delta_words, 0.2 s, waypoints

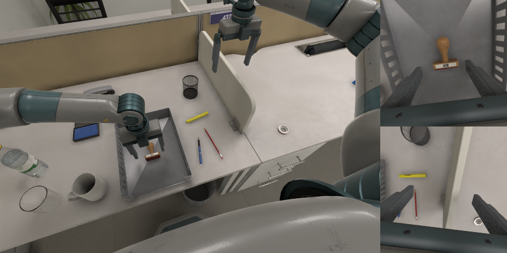R 161 419 582, 0 100 0, 95 0 31, 128. L -162 615 303, -1 100 1, 95 1 32, 94. Camera 681, 0 82 57, 100 0 0

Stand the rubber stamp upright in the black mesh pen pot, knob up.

R right 0 tipaway 0 L right 2 down 10 near 2 tipnear 1
